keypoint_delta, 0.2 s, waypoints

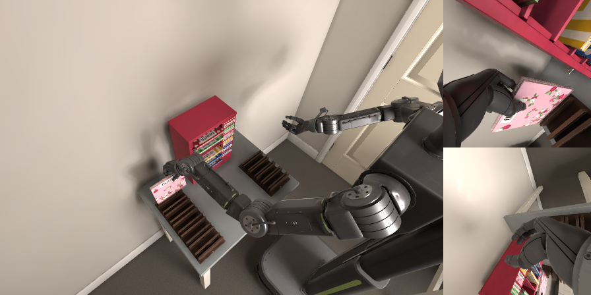R 344 844 813, -91 -14 38, -11 99 11, 29, tips 13 18 105, 20 61 106, 5 60 105, -8 33 55, -18 32 50. L -175 902 520, -26 94 -22, 63 0 -77, 6, tips 12 -29 105, 20 -47 106, 0 -47 105, -8 -35 48, -17 -32 45. Base. Camera 1076, 3 80 60, 100 -4 0

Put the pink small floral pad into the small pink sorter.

R500500500t500500499i500500500m500500500l500500500 L536466485480499513499501510t503467483i496518492m504514493r500500500l500500500
